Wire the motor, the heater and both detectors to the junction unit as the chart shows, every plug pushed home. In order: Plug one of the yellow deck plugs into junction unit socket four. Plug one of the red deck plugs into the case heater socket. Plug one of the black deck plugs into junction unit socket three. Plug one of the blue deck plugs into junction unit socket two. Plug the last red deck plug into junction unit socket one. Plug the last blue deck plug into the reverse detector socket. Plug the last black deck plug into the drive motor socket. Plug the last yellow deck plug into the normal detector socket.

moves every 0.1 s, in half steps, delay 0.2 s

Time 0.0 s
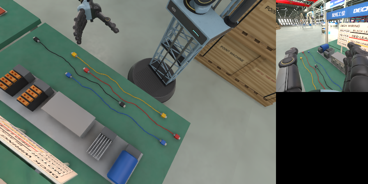C564 R484644389534507406406509467152t500408676i530590678m500590678r470590678e519543477

hold
Ri500503499r500503499
Ri500513494r500513494
Ri500520490r500520490
Ri500527483r500527483
Ri500521485r500521485
Ri500513489r500513489
Ri500507494r500507494
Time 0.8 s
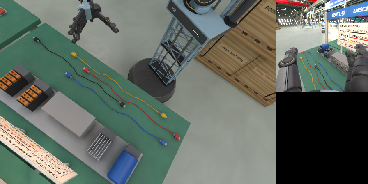C564 R484644389534507406406509467152t500407676i530615665m500590678r470615665e519543477

hold
hold
B505500498
B518500492
B535499483
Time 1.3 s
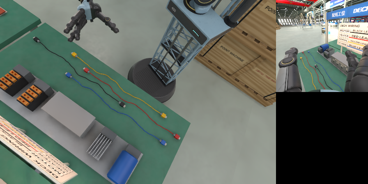C564 R484644389534507406406509467152t500407676i530625657m500590678r470625657e520543477

B548499477
B554499475
B553499476
R502498502 B545499478
B531499485
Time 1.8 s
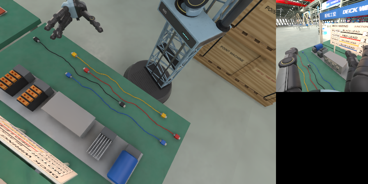C564 R465644387529507404404509472152t500407676i530625657m500590678r470625657e506543473

R504498501
hold
hold
hold
hold
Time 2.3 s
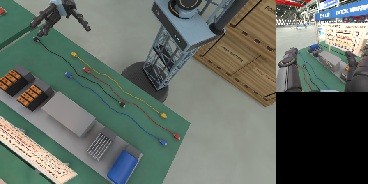C564 R451644387525507403403509476152t500407676i530625657m500590678r470625657e495543472

hold
hold
hold
R499508504504504501500t500501500
R501516508508510501500t500503501i500499501m500495502r500499501
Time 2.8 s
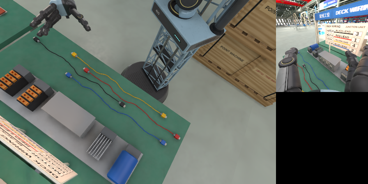C564 R451644387525507403403509476152t500407676i530625657m500590678r470625657e495543472

R498528512515518505500t500510504i500494505m500483505r500494505
R496540511519524505500t500502500i500500501m500498500r500500501
R493546507522530504500t500502499m500501498
R491546503522534500500t500500498m500504497
R490544500525536498500t500502498m500499498
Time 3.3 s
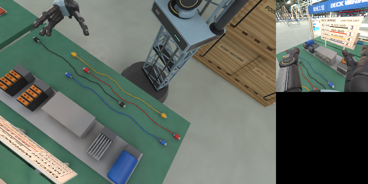C564 R449651390511518402401508490146t500413678i530622659m500582681r470622659e498539472

R490540496523538498500t500501500m500498500
R493538495521538498500t500509502i500496504m500485503r500496504
R491538492521538496500t500502500i500501499m500498500r500501499
R491538492521538496500t500503499i500501499m500499499r500501499
R492538490519538495500t500501499m500501498
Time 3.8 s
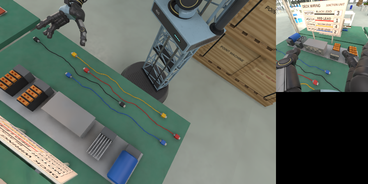C564 R446662389481535408403509523135t500418677i530623659m500576680r470623659e502533470

R491538492517540495500t500502499
R491540494517540495500t500504499m500497499
R495542495517540497500t500504500
R494542497517540497500t500505501i500502498m500492501r500502498
R496542501517540497500t500512502i500499501m500480502r500499501
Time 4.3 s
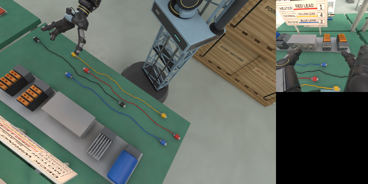C564 R443672388455548425417508555130t500422676i530621660m500575678r470621660e504529462

R497540506515540496500t500501500i500504496m500498500r500504496
R501540508513542494500t500501499m500503499
R500540510511540494500t500500499m500505499
R501532508507530495500t500503499i500504496r500504496e504506407
R501520504505518497500t500503500m500496500e513502401
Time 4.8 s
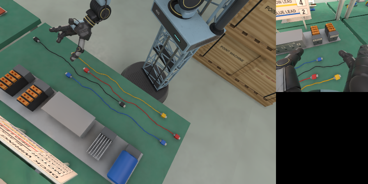C564 R442683390436558449440504580118t500426677i530621661m500568679r470621661e503530444

R498506502502512498500t500509501i500501499m500486501r500501499e522498398
R498504500502510500500t500502500i500504496m500498500r500504496e526502395
R500508502502510498500t500500499i500503497m500504499r500503497e529508391
R500508502502510498500i500503497r500503497e534512388
R498504502502510500500e536514388
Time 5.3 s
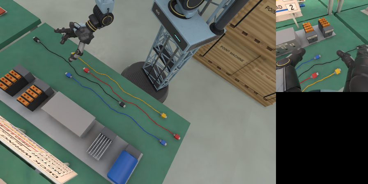C564 R442687392432561459451504587106t500433677i530619662m500561679r470619662e506531422

R500506502500510500500i500503497m500502500r500507494e538522389
R500506502500510498500i500503497e539526391
R498506502502510498500t500502500m500498500r500507493e545528390
R498506502502510500500i500505496m500498500r500503497e548538385
R500508502502510500500i500506495e555550380
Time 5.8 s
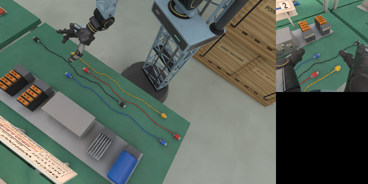C564 R442689393431563465458505591113t500431675i530616665m500567678r470623658e514535397

R500506502502512500500e559554382
R500506502502512500500i500505496r500504496e560556391
R500506502502512500500i500505496e558560400
R500510502500510500500i500505496e552562412
R500508502500512500500i500504496e552558422
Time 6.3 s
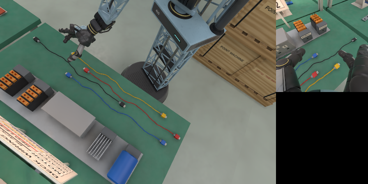C564 R443691394429564472466504594110t500432676i530620662m500566678r470622659e527545371

R501512506502514498500m500498500r500503497e561570415
R503514509503520496500t500505501i500501499m500492501r500501499e577588406
R504518511503524496500t500501500i500503497m500498500r500503497e583596407
R504520513502528498500t500503500m500498500e583594417
R507524517504534499500t500504500i500503497m500493500r500503498e583588429
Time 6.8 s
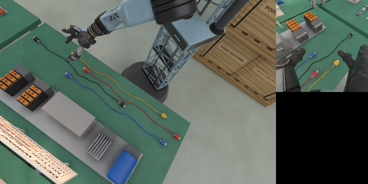C564 R443694396428567481479505598104t500434676i530621661m500562678r470621660e541561350

R508530522505538497500t500499500m500500499r500503497e575576442
R510532522505542497500t500501500i500504496m500499500r500503497e562560458
R510532526505542497500t500504500m500499500e545544473
R510532526507544497500t500505500e538534478
R510534526507544495500t500505500m500495500e529534483
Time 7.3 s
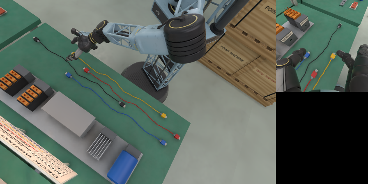C564 R445701401428569504509503600100t500436676i530620661m500559678r470624658e558580335

R508534522509542495500t500504500i500505495e516528489
R506536525509542497500m500496500e496520497
R505538527508542499500t500502500e479510504
R503546529509540497500t500503500e457504513
R499550528505536495500t500500501m500497500
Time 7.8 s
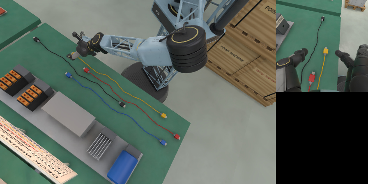C564 R447710408437570533544497590089t500442676i530619662m500554678r470624657e563588332

R492546525501530494500t500505500i500503497m500489499r500497503
R491536519497522493500t500502500i500506495m500501500r500501500
R492522511497514495500m500503500
R495512503i500505496
R498506502500504498500i500503497
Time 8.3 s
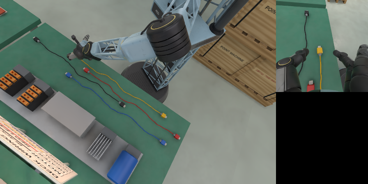C564 R446720414450571549565493575081t500445676i530621661m500549678r470624657e548586338

Ri500501499
hold
hold
hold
R498510502t500502500m500497500
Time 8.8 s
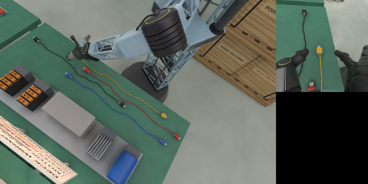C564 R446721415452572551567493574084t500445676i530625657m500552678r470624658e543584341

R493518503t500506500m500494500
R493524505t500509500m500491500
R491522503t500511500m500489500e485516504
R493524503t500512500m500489500e485516504
R493524503t500512500m500489500
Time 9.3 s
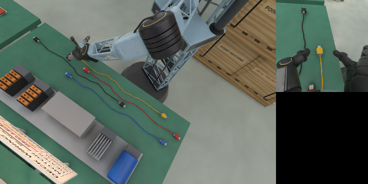C564 R445725415453572551567493573072t500451676i530625657m500546678r470624658e541587341

R495528505t500508500m500495500
R493530503t500505499i500498502m500492499r500499500
R493532503t500502499i500499500m500499500r500501499
R495530503t500504500m500497501
R498520502t500507500i500501499m500495500
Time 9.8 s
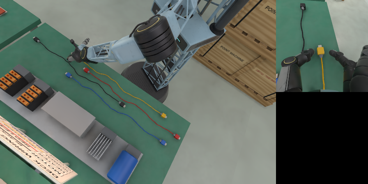C564 R443732416452572551567493573046t500463676i530624657m500533677r470622660e538593341

R500512500t500510500m500491500
Rt500511500m500489500
Rt500512500m500489500
R500500500t500502500i500502498m500496499
R500498500t500508497i500499500m500487495r500499501
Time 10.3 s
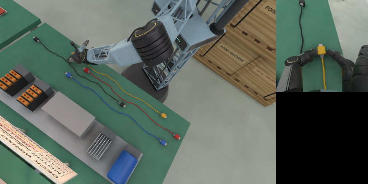C564 R442736416452572551567493573026t500474676i530622659m500523678r470623659e537597341

R502486500t500515494i500496503m500475489r500496504
R502470498t500520491i500494505m500470486r500492506
R503460496t500519492i500494504m500472487r500491507
R502462498t500521492i500495503m500471487r500492506
R502472500t500520492i500496502r500492505
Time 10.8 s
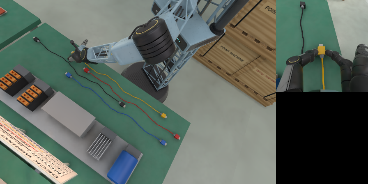C564 R443732416452572550567493574020t500477675i530614666m500520677r470616664e538595341

R502484500r500492505
Ri500503498r500492505
R500498500r500492505
hold
hold
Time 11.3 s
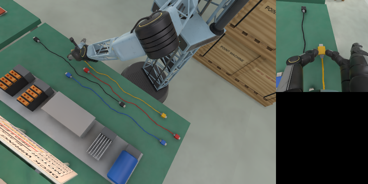C564 R443727416452572551567493574020t500477675i530604673m500520677r470606671e539589342

R500486500500496500500
R503472496498488500500
R508458479498478500500
R513456462500470500500
R515464448500464500500
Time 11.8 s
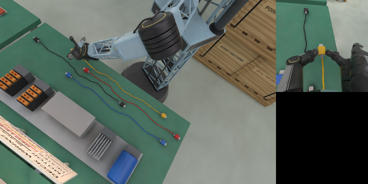C564 R443723415450572548563493577020t500477675i530605672m500520677r470600675e541588340

R518474444500460500500e621572446
R518482444500458500500e618586453
R516484442500458502500
R516486440498458502500
R516488440498458502500
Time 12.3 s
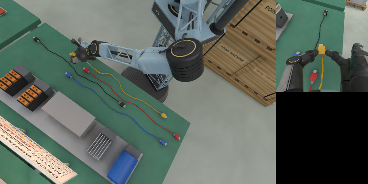C564 R447716401438573529535493593020t500477675i530605672m500520677r470600675e567599329

R516492440500458500500
R516498440500458500500
R516502440498460500500
R516506440498460500500
R514508442498458500500
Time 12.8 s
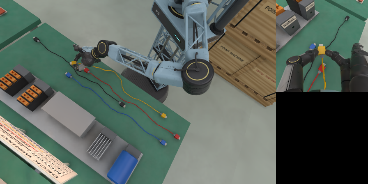C564 R452714385432573505500493600020t500477675i530605672m500520677r470600675e588618325

R514514442498458500500
R514518444498458500500e513552506
R514520442498458500500e501532504
R514520444498458500500e485516504
R510522443498458498500e481516503
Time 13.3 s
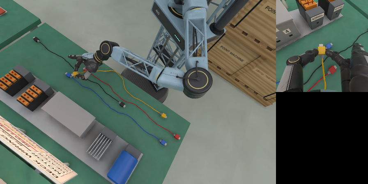C564 R456717370435573481465494594020t500477675i530605672m500520677r470600675e597633326

R506526440498458498500e463502502
R499528435498460498500e459498501
R491526435498464500500e461506503
R484526442500468498500e462522508
R483520456498476498500e468522507
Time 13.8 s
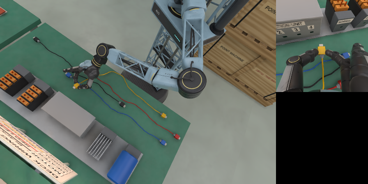C564 R458723353446573459435494576020t500477675i530605672m500520677r470600675e592635327

R484512473498484498500
R490506488
R493502495500496500500
R496502499
hold
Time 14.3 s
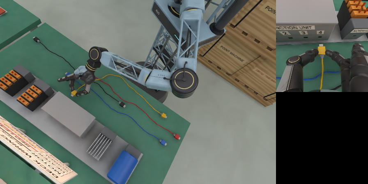C564 R456726345454574451424495565020t500477675i530605672m500520677r470600675e585639328

hold
hold
R494504489495498503500
R485506479491498505500e482494501
R484508475491498505500e474480500
R485504479493498505500e474472498
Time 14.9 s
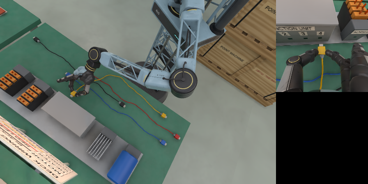C564 R455727343453572449423495564020t500477675i530605672m500520677r470600675e585640328

R491504482
R491500484
R490500486
R492500488
R495500493
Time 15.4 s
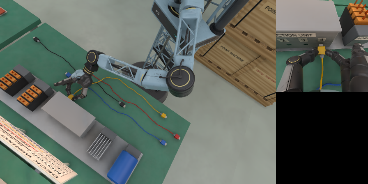C564 R451728338452569446423496563020t500477675i530605672m500520677r470600675e580636328

hold
hold
R493502491
R489504484
R487504482t500520492m500472488
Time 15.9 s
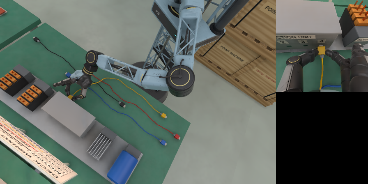C564 R451727337452569446423496563020t500477675i530605672m500520677r470600675e580635328

R485506479
R483506479m500470487
R485506481
hold
hold
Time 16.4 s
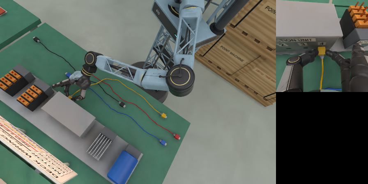C564 R450727335452569446423496563019t500477675i530605672m500520677r470600675e579634328

R492506488
R495506495e502512502
R498504500
R500504502
hold
hold
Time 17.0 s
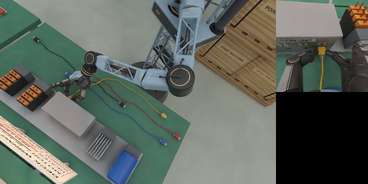C564 R450727335452569446423496563019t500477675i530605672m500520677r470600675e579635328

hold
R500502500t500510497i500501499m500484495
R500500500t500499500i500501500m500499500
Rm500501500
R500500500i500502499
R503496505500506500500t500500499i500501500
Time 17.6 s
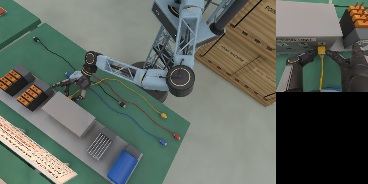C564 R450727336452569446423496563022t500475675i530604673m500521677r470600675e579635328

R508488512500514500500i500501500r500502499
R517478521500524500500t500497500i500501500m500503500
R523472528500532500500t500499500m500502500
R528472537502538500500t500497500i500502499m500504500r500502499e559448488
R529474542502540500500i500508494r500512492e559446490
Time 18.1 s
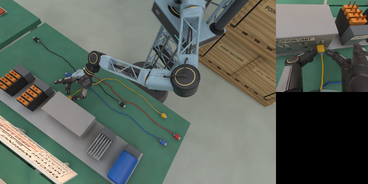C564 R452724339446569452430496572026t500473675i530607671m500523677r470601674e583631327

R529478544502542498500t500497501i500507495m500504501r500513492e552444493
R527484543502542498500t500497501i500512490r500513491
R525488543502544498500t500497501i500510492m500503501r500512491e545456498
R525494545504544499500i500510492m500502500r500509492e553478499
R523496545504544499500t500498500i500506495m500502500r500507494e553494501
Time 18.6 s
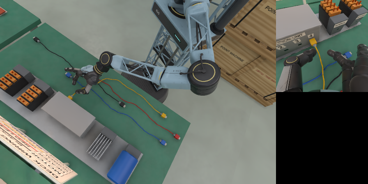C564 R458719350434570473459496591035t500470676i530616664m500528678r470616665e595618325

R523498545502542500500e544494502
R520498546502544500500t500498500m500502500e530482501
R520500546502544498500i500503497
R519500544502544498500t500498500m500502500e486434500
R519500542502544498500
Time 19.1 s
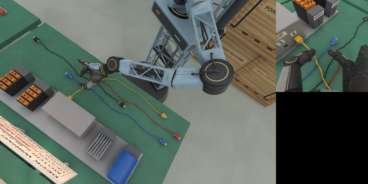C564 R464718361429571500495495600040t500467676i530621660m500530678r470625657e606614325

R519500542502542498500e444408507
R519498540502542498500t500499500m500501500e425390511
R517502542502544498500t500499500m500501500
R517502542500544498500t500499500m500501500
R515504543501544496500t500499500m500501500
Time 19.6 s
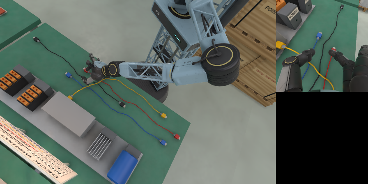C564 R468718372434571522527495596043t500466676i530622659m500532678r470624657e597595326

R511510542501542496500t500499500e380422538
R504520537501540496500e377444540
R497526532500534498500e386470537
R492524521500526498500
R492518511500516498500
